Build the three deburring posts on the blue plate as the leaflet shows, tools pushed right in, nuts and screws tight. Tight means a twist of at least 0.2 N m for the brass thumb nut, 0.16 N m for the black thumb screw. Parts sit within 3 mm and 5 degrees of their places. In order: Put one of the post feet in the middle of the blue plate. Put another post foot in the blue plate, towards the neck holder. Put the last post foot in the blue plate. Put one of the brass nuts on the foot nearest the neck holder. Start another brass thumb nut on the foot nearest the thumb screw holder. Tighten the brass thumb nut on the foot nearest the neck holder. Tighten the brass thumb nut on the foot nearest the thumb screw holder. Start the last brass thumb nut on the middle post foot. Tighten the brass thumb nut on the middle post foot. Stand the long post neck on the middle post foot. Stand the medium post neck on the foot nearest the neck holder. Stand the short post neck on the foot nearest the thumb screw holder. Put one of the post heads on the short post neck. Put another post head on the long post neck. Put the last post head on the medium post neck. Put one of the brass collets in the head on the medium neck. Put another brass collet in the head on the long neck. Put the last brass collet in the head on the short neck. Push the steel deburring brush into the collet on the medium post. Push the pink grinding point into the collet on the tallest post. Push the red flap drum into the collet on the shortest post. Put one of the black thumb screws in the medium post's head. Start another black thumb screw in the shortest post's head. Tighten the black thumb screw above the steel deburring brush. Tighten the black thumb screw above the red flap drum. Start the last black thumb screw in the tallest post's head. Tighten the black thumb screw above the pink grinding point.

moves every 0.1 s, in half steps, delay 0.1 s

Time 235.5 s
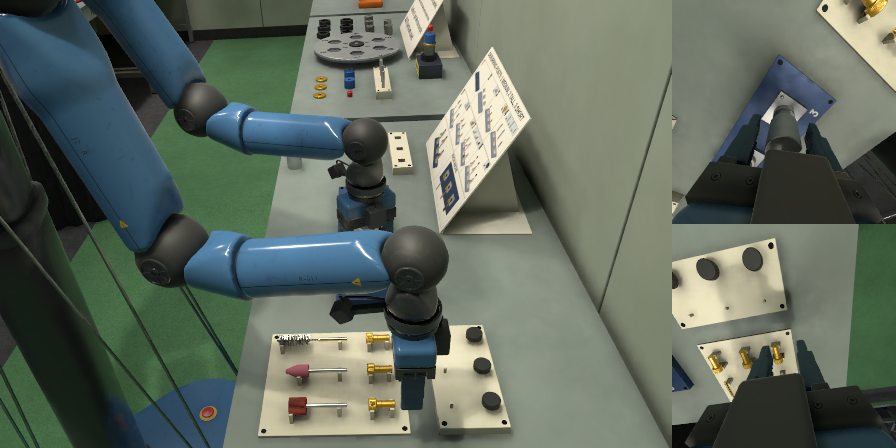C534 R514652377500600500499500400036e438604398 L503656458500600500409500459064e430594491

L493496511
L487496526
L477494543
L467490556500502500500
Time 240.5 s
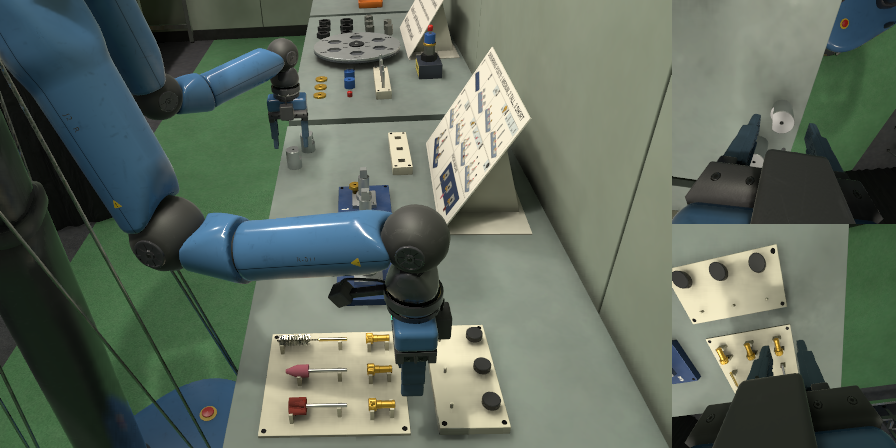C534 R514645377500600500499500400036e438597398 L460657576499600500400499497064e401598523

L500500500
hold
hold
L500514500500502500500
L500528498500504498500
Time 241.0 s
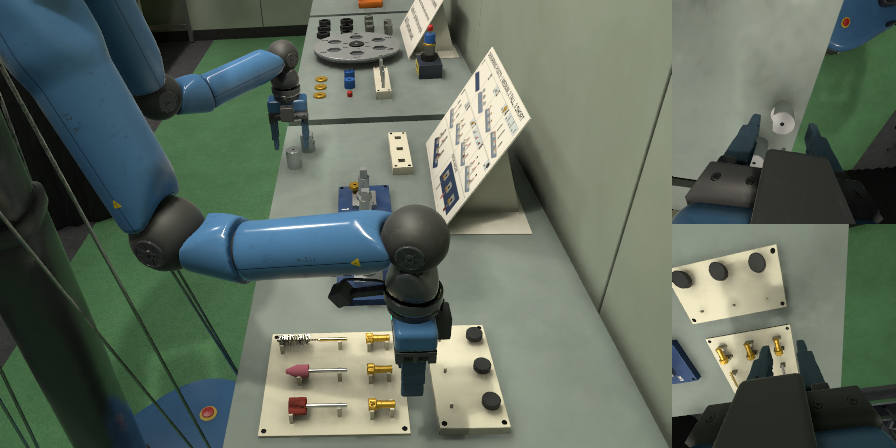C534 R514645377500600500499500400036e438597398 L460659576499600500400499498064e401598523

L502542498500508498500
L502550500500508500500
L502544500500506500500
L502532500500506500500
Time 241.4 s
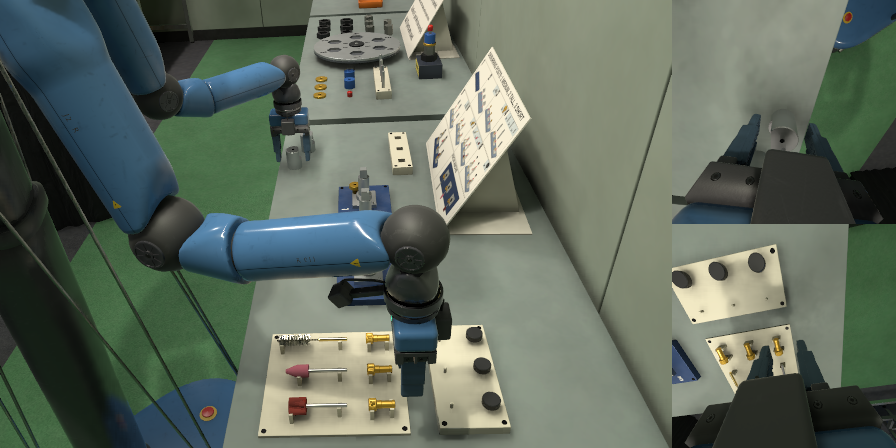C534 R514645377500600500499500400036e438597398 L461668575500600500400500503064e402598523

L502516500
L500504500
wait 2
L500500500500500500460
L500500500500500500460
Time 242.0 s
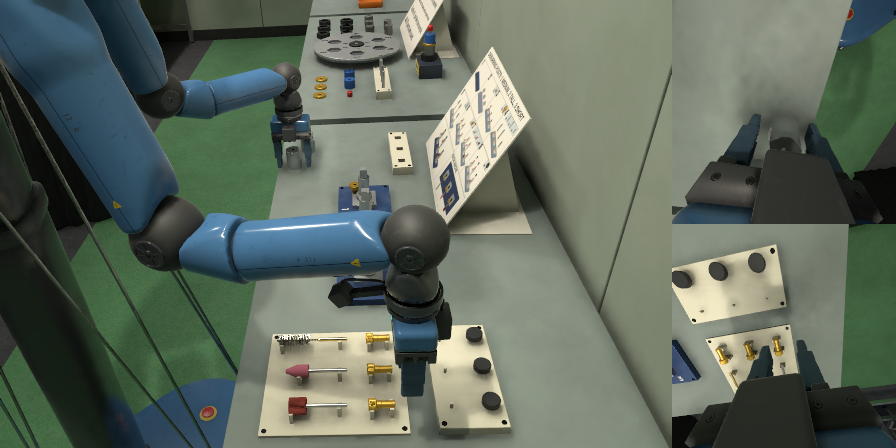C534 R514645377500600500499500400036e438597398 L461671575500600500400500505064e402598523

L500498500500500500460
hold
L500500500500500500460
L500500500500500500460
L500500500500500500490
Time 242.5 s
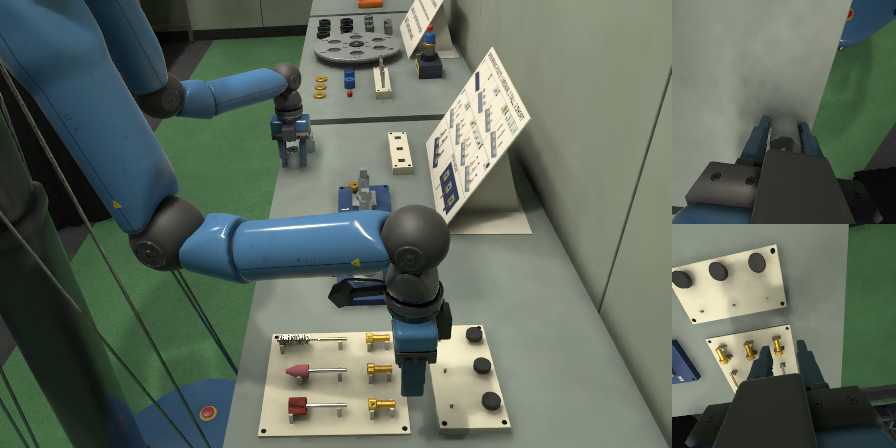C534 R514645377500600500499500400036e438597398 L461671575500600500400500505038e402598523

L500500500500500500490
L502492498500498500490
L503480492500492500500
L510470479500478500500
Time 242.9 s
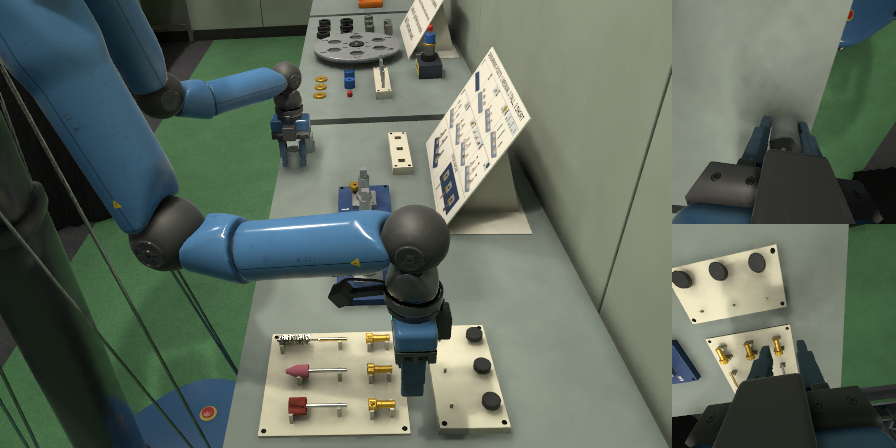C534 R514645377500600500499500400036e438597398 L462668574500600500400500500038e402598523

L519468459500460500500
L528468446500446500500
L531470440500438500500
L533474438500436500500
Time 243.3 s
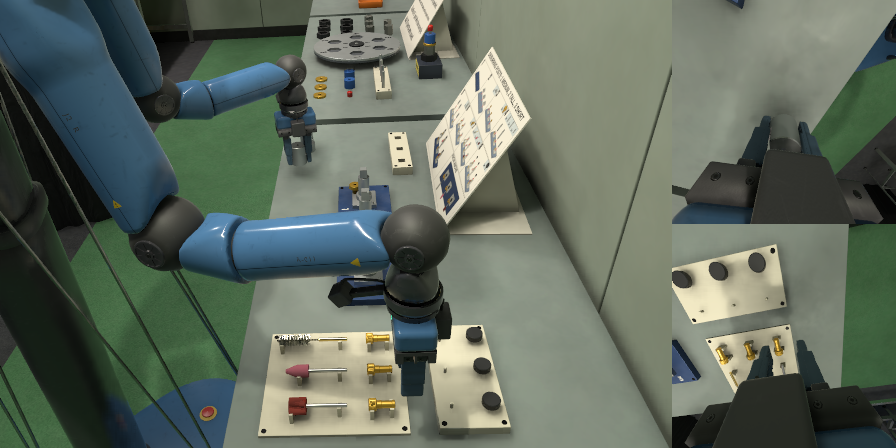C534 R514645377500600500499500400036e438597398 L467662564500600501407500465038e400599519

L532476436498436500500
L530474436498434498500
L531474438498434498500
L533474438498434500500
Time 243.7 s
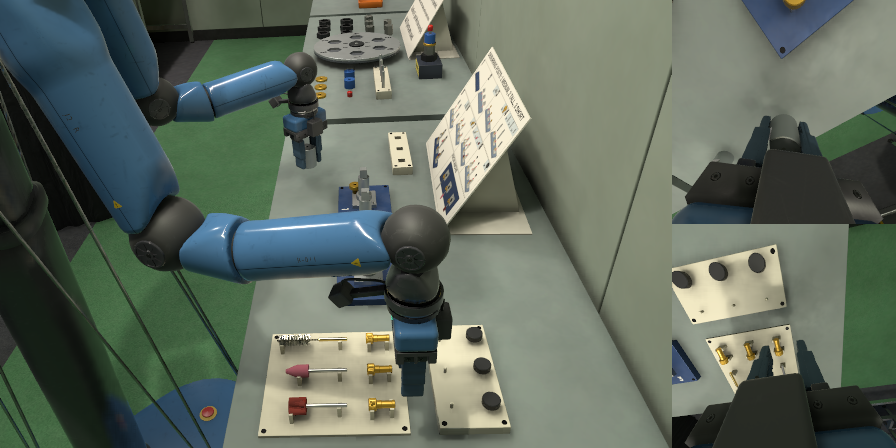C534 R514645377500600500499500400036e438597398 L475656548500600500440500420038e401599516

L533474438500436500500
L532474436500436500500
L532474436498434500500
L533474438498434500500
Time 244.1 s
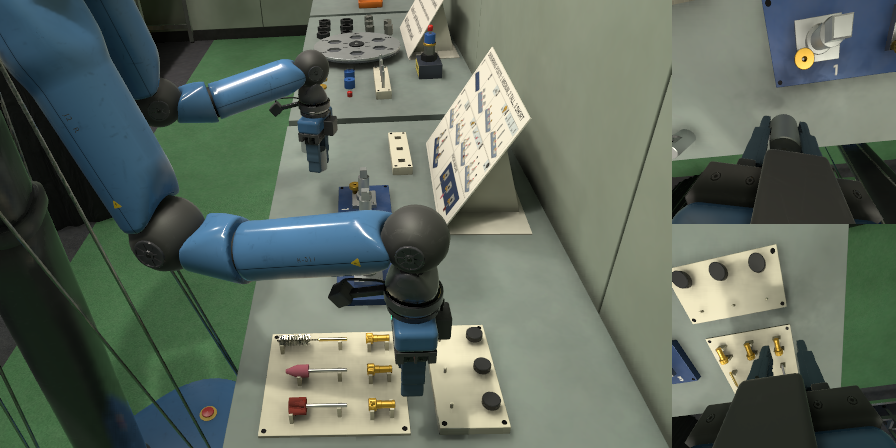C534 R514645377500600500499500400036e438597398 L481651536500600500479500402038e404599515

L533474438500434500500
L531474438500436500500
L533474438498436498500
L530474436498434500500
